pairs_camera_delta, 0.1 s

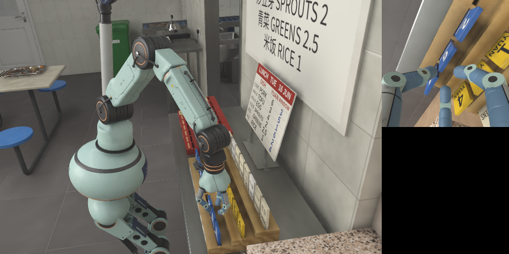R 79 256 1001, 6 88 47, 99 -11 8, 28, tips 0 -22 146, 19 11 147, -19 11 146. Base. Camera 815, -6 -88 -46

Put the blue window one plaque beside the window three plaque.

position x=+5 y=+23 z=-31 rotation rx=-0.4 ry=+0.1 rz=-0.1 grip=+1 thumb thumb_x=+0 thumb_y=+0 thumb_z=+1 index index_x=+0 index_y=+0 index_z=+0 middle middle_x=+0 middle_y=+0 middle_z=+0
